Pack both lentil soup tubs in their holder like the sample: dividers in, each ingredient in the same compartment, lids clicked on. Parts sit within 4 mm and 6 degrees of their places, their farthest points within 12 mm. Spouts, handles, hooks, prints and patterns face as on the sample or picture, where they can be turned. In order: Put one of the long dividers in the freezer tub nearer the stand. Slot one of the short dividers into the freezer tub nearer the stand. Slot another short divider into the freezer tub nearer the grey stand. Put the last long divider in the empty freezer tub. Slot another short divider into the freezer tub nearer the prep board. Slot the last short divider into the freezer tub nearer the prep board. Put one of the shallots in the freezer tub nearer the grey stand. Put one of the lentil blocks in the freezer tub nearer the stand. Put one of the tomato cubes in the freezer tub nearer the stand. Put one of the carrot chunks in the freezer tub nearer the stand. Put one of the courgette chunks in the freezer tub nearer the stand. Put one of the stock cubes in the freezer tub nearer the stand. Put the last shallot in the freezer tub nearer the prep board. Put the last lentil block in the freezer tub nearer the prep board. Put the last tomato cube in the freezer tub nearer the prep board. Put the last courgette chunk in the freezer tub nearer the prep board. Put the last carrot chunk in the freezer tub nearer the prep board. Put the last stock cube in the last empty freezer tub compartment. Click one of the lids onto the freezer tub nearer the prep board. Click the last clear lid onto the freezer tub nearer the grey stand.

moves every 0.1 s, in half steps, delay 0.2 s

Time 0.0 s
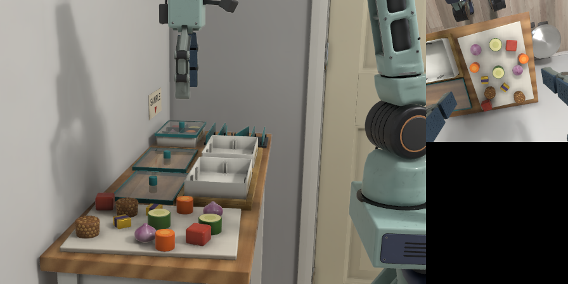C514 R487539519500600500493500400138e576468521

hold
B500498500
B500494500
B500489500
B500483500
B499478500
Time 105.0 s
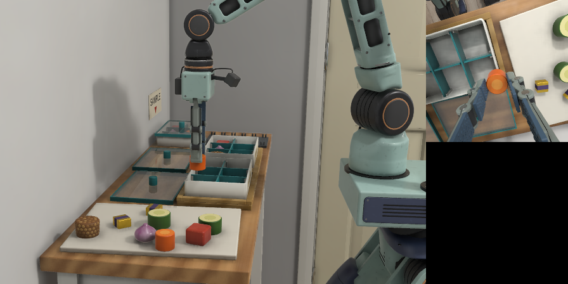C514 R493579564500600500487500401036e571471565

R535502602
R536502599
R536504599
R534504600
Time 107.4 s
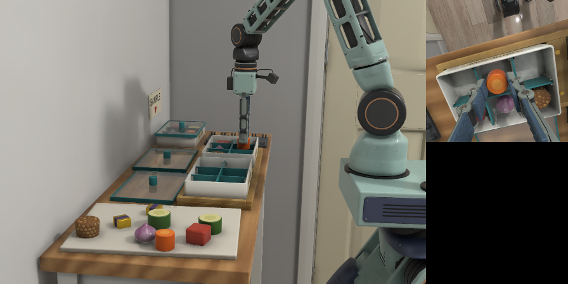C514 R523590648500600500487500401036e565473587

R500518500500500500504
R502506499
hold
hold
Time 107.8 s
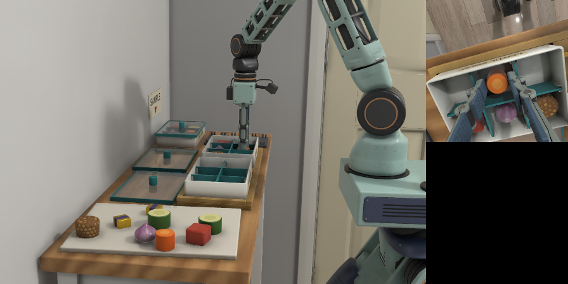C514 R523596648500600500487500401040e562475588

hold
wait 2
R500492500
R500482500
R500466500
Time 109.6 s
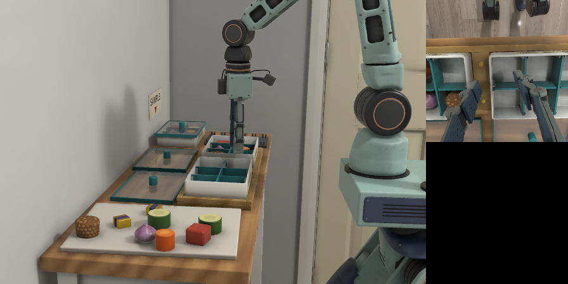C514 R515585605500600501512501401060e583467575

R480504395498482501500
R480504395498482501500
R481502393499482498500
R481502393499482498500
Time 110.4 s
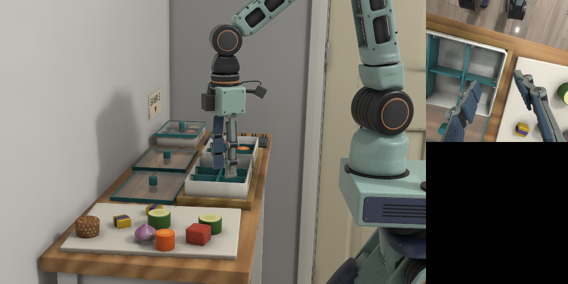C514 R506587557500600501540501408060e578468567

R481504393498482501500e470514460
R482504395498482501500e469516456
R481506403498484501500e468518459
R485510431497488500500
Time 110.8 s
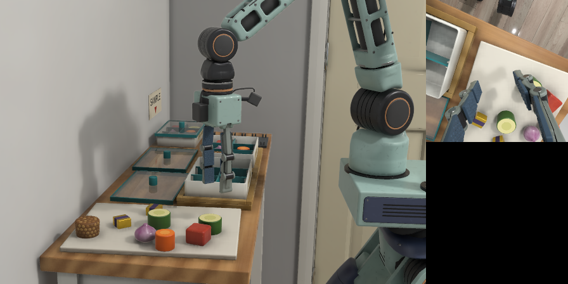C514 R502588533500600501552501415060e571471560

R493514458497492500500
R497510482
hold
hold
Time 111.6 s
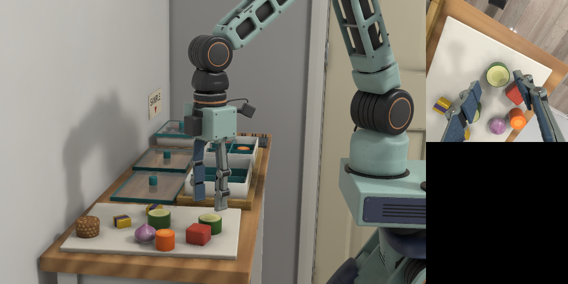C514 R498590517500600500561500421060e565475552

R500534500
R501520502
R500506500
hold
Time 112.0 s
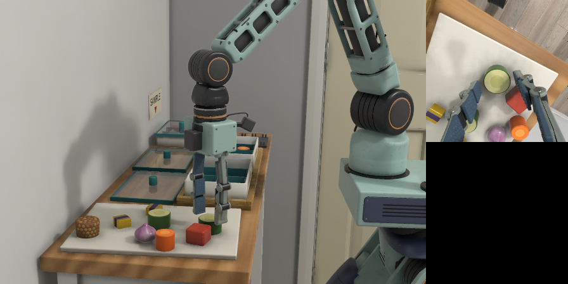C514 R499598516500600500561500420060e561477550

R500500500500500500483
hold
hold
hold
hold
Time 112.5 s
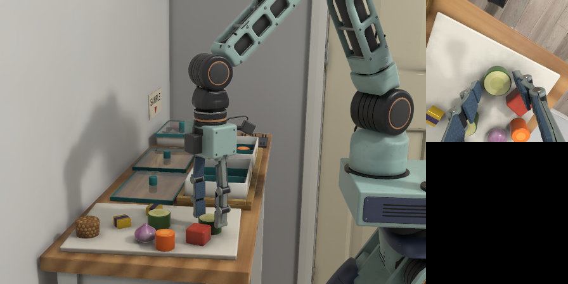C514 R499599516500600500561500420054e561477550

hold
R500500500500500500496
hold
hold
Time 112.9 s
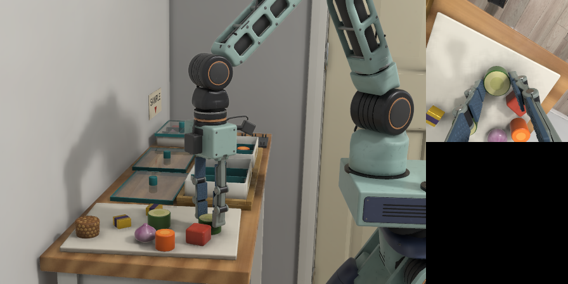C514 R499599516500600500561500420045e561477550

R500470500
R500440503
R502418516
R507416535
R511442567
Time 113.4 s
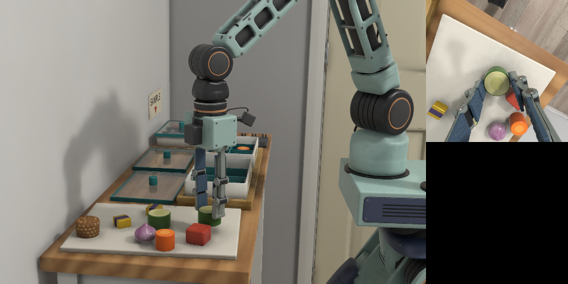C514 R499592517500600500561500420044e564475552

R515474595
R519494607
R519500607
R519502607
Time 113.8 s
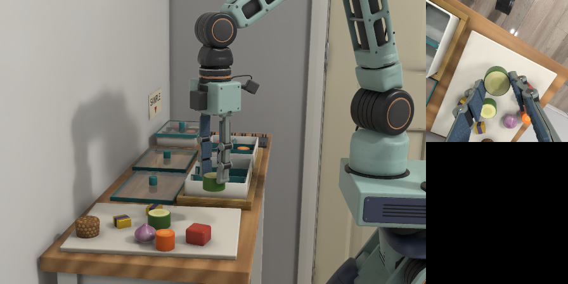C514 R501580534500600499561500420044e576469563

R517502608
R519502607
R519502607
R519502607
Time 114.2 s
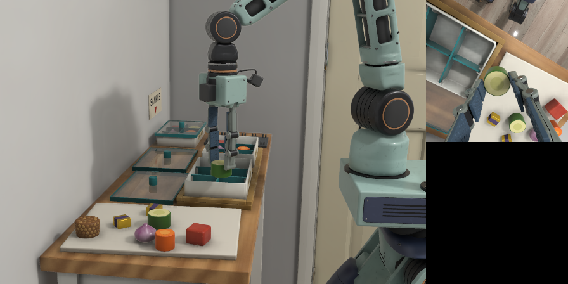C514 R505580554500600499561499420044e581468568

R519502607
R519502607
R517502608
R517502608
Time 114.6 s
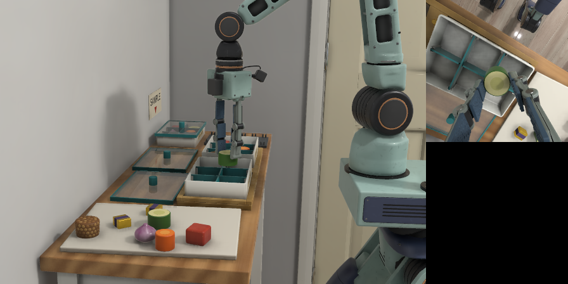C514 R509580578500600499561499421044e586467572

R517502608
R518502605
R516502606
R516502606
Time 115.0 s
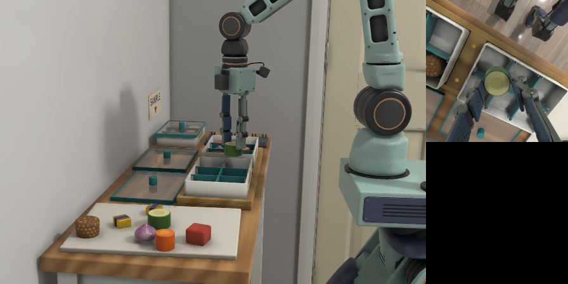C514 R514581602500600499561499421044e585467575

R519502607501500502500
R519502607
R517502608
R517502608e451518528
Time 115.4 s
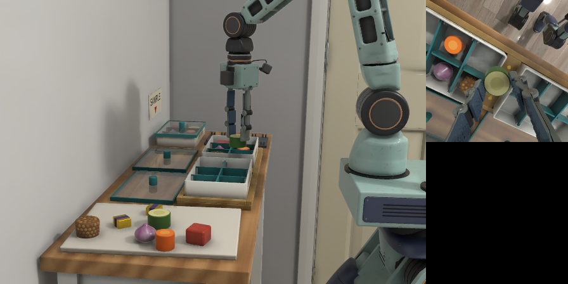C514 R518581625500600499561499421044e578468579

R518502605
R516502603
R517504601
R513510573
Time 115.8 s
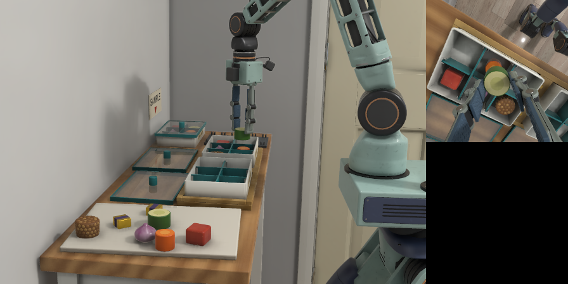C514 R522582652500600499561499421044e566474589

R507514542
R502508516
R501502504
R500500500503500500500
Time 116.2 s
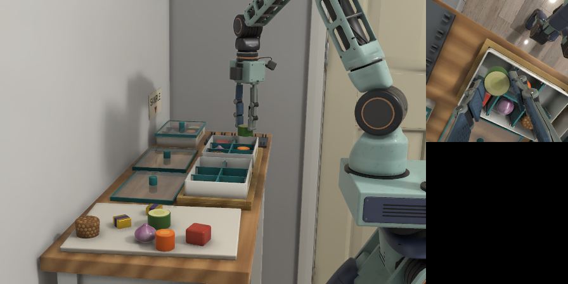C514 R525584665500600499561499421044e561477595

hold
hold
R500510497
R502522496
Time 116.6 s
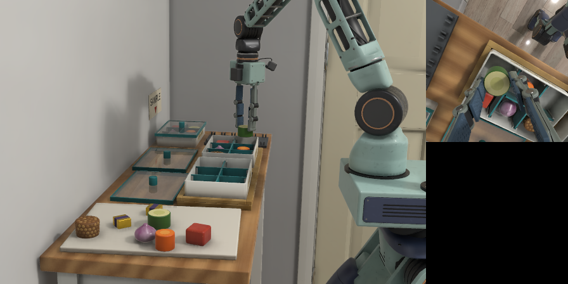C514 R525584666500600500561500421044e561477595

R502530499
R500534500
R500532500
R500526500500500500505
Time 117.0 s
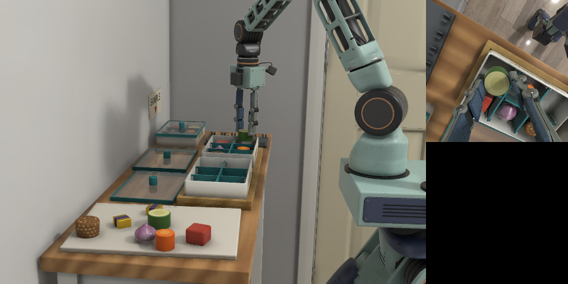C514 R525588666500600501561500421044e560478595

R500514500
hold
hold
hold
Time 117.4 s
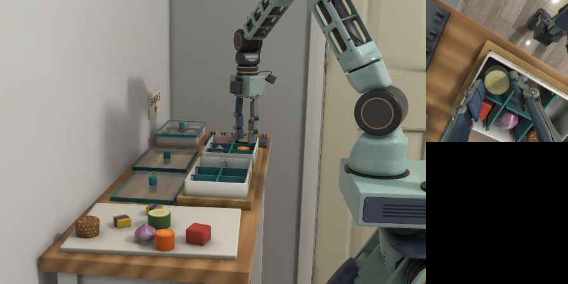C514 R525594666500600500561500421049e558479597

hold
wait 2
R501480502
R499460496500502500490
R486452468500508500491
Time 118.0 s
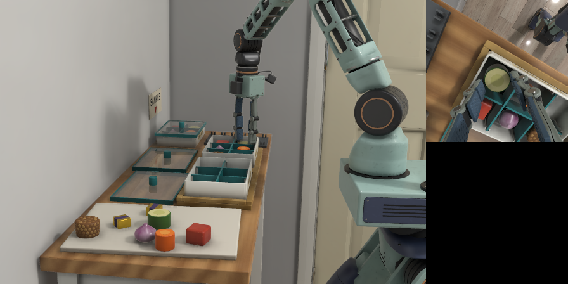C514 R525593665500600500561500421049e558479597

R470462435500512500500
R463480415500516500500
R461496406499520498500
R457504404499520498500
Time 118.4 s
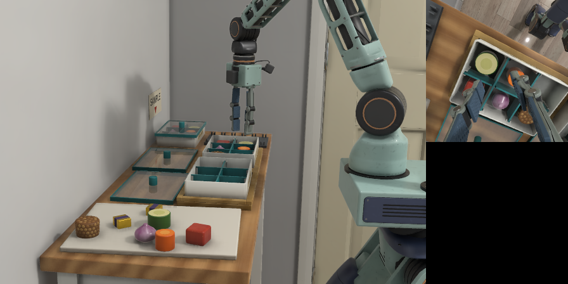C514 R521584656500600501555501417049e563475591

R457504404498520501500
R458502406498520501500
R460502405497520500500
R457504404499520498500e499498466
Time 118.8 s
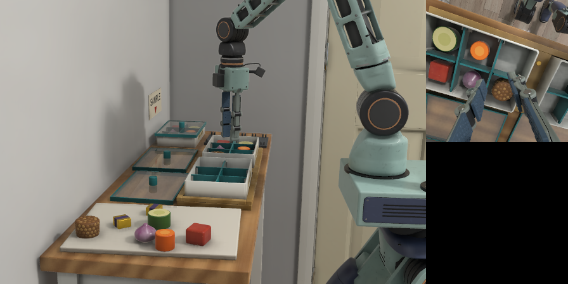C514 R511585635500600501542501409040e566472582

R458504406500520500500e496500465
R457504404498520501500
R458504403498520501500
R458504406499520498500
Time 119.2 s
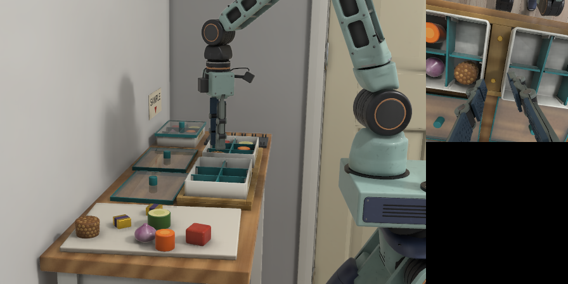C514 R502586614500600501527501404040e567472574

R458502406499520498500
R457502404498520501500
R460504405498520501500
R458504406498520501500
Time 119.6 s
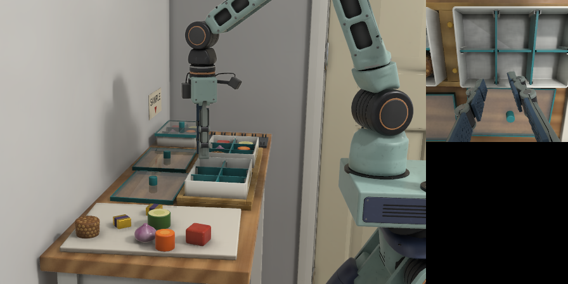C514 R492586593501600501512501401040e565473568

R458504406498520501500
R458502406500518500500
R457502404500518500500
R457504404498520501500e475522454
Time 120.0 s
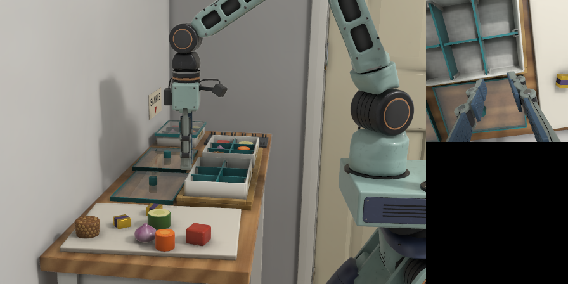C514 R482587569500600501495501400040e559476559

R458504406498520501500
R459504408498520501500
R463508415498518501500
R472512438500512500500
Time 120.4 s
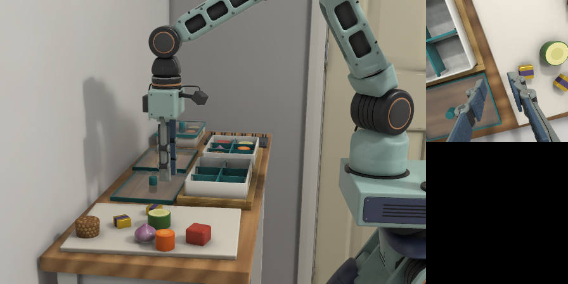C514 R474588551501600501482501402040e554480551

R484512462500508500500
R492508486
R498502497
hold
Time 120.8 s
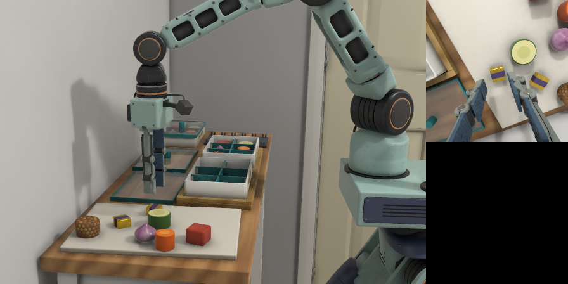C514 R469590539501600501473501404040e549486544

hold
R501512502
R501526502
R501540502
R501546502
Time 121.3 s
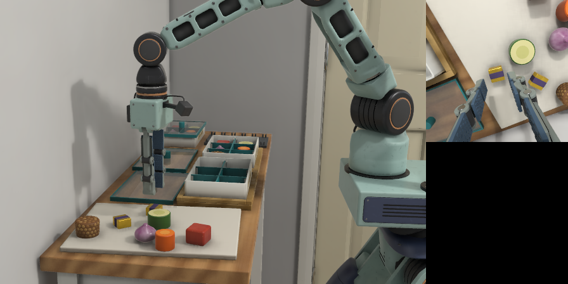C514 R469591539500600500473500404040e549486544

R501540502
R500528500
R500514500
hold
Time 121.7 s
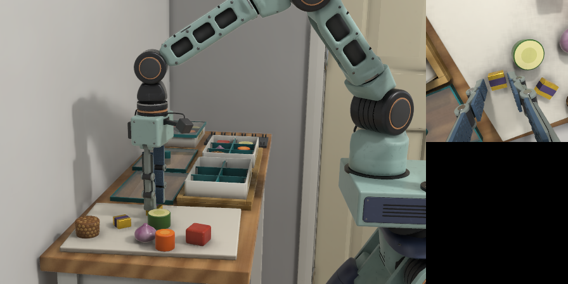C514 R469600539501600500473501404040e546489543

hold
R501498502500500500484
hold
R500500500
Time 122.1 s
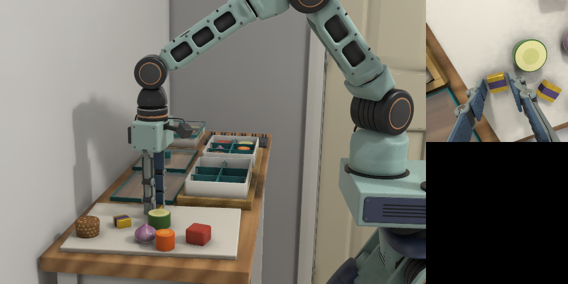C514 R469602539500600500473500404040e545489543

hold
hold
R500500500500500500495
hold
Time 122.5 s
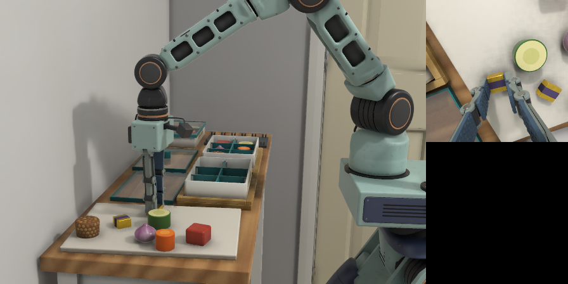C514 R469602539500600500473500404027e545489543

hold
R500472500
R501440502
R509418515500498500500
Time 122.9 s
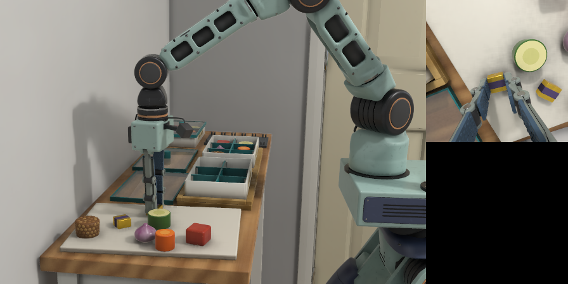C514 R469601539501600500473500404027e545489543

R518416534500498500500
R533440560500498500500
R547474585500496500500
R553496595e539470538
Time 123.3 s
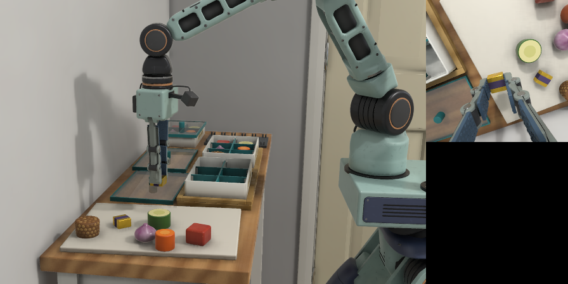C514 R472584544499600500474500403027e552483547

R554502597500496497500
R554504597502496499500
R553504595502496499500
R555502594502496499500
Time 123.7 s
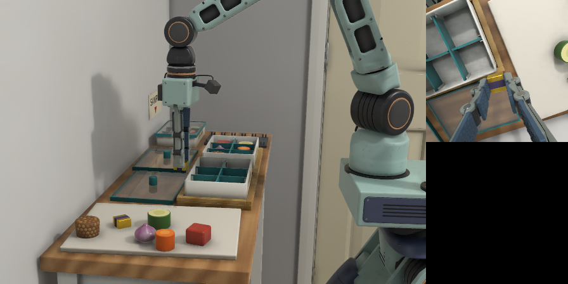C514 R485583568500600500478500403027e563474559

R553502595502496499500
R553502595500496500500
R553502595500496500500
R553502595502496499500
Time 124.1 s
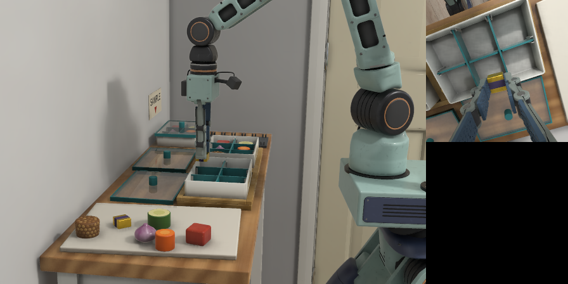C514 R495584586500600500480500402027e569471565

R554504597502496499500
R553504595502496499500
R553502595502496499500
R552504594
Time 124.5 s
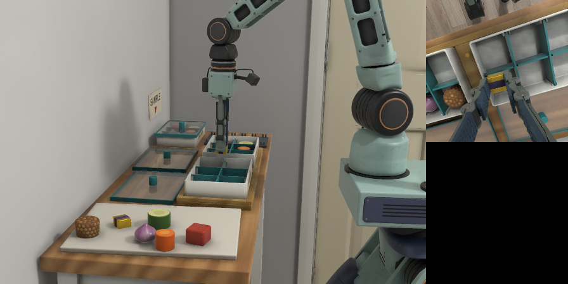C514 R509584610500600500484500401027e574469573

R550506588502498499500
R537510565
R521512537502498499500
R509510518
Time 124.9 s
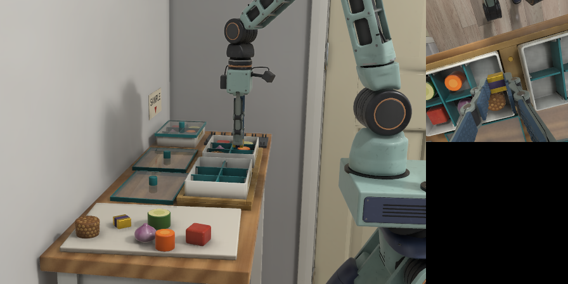C514 R519585627500600500486500401027e574469576

hold
R500500500501500502500
hold
hold
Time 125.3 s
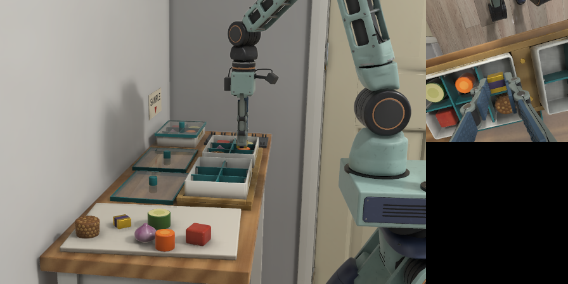C514 R521587631501600500486500401027e572470578

R500514500
R501530502e473508498
R501540502
R500542500
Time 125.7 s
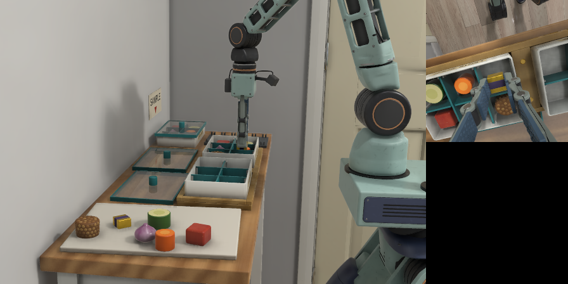C514 R521590631500600500487500401027e570471578

R500538500
R500532500500500500510
R500518500500500500504
R500506500
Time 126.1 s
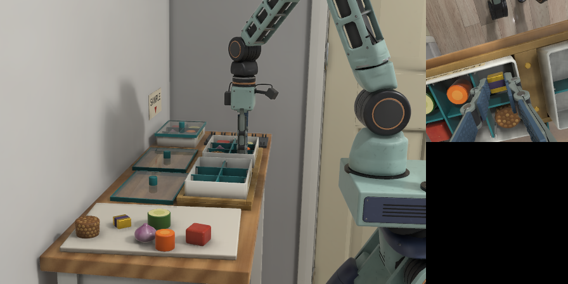C514 R521598631500600500487500401027e565472578

hold
hold
hold
hold
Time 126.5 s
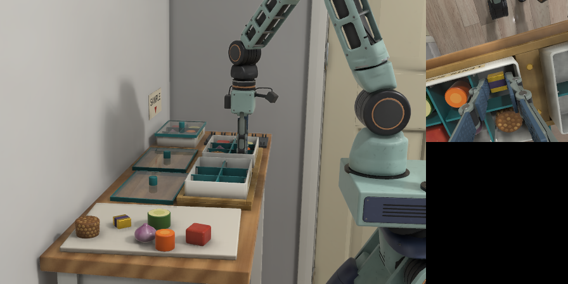C514 R521599631500600500487500401031e563473579

hold
R500490500
R500476500
R500452500
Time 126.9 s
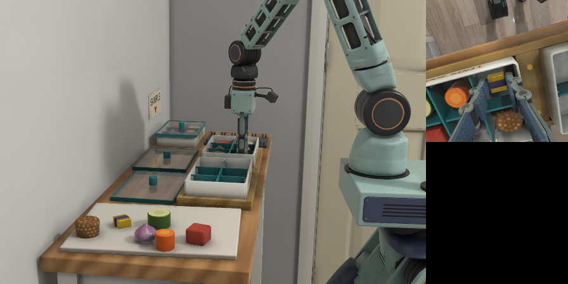C514 R521599631500600500487500401031e563473579

R498436494500500500523
R484442462
R470460428
R460480405
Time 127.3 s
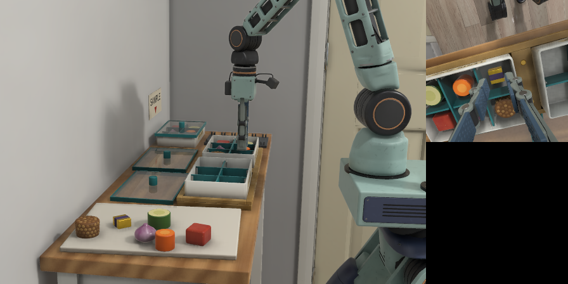C514 R520588630500600501486501401034e571470577

R459496400
R456504397
R458504396
R458504396
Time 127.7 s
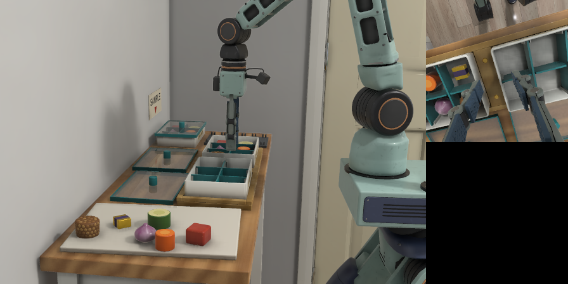C514 R512585609500600501486501401054e577468573

R458504396
R457504394
R456504397
R459504398e472512461
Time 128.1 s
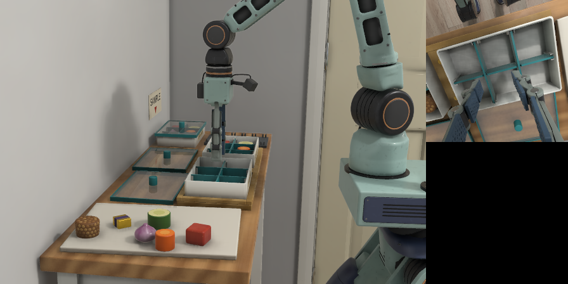C514 R502585586500600501486501401054e575469569

R459504398
R458502396498498501500
R456502397
R456504397
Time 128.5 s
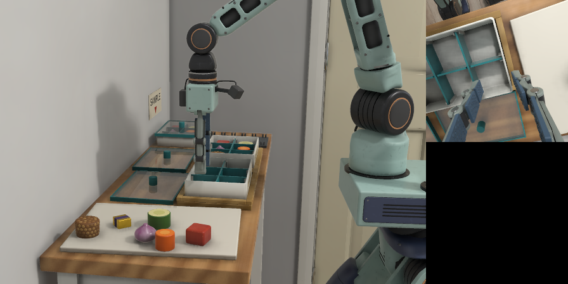C514 R493586563500600501487501401054e569472560

R456504397
R456504397
R459504398
R458504399
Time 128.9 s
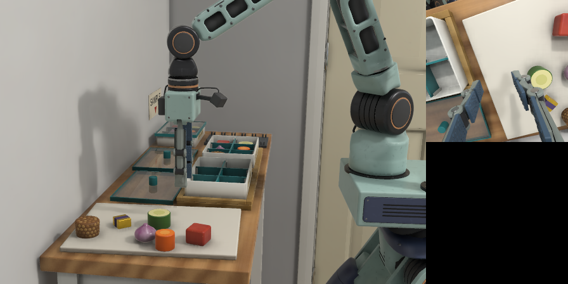C514 R483587540500600501487501401054e562476551

R458504396
R458504399
R461506406e467548450
R471512429
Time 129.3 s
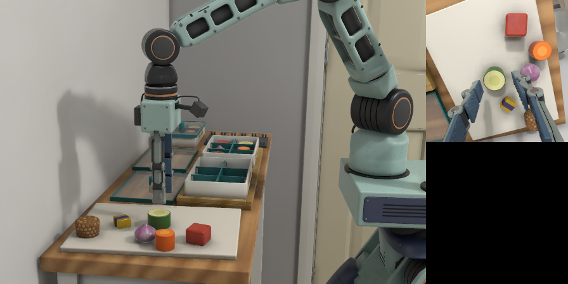C514 R474588517500600501487501401054e554484540

R483514458
R492508483
hold
hold
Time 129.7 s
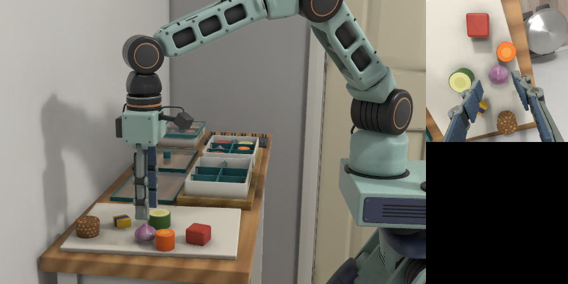C514 R468590504500600501487501401054e548493532

hold
hold
R498512501
R498524501
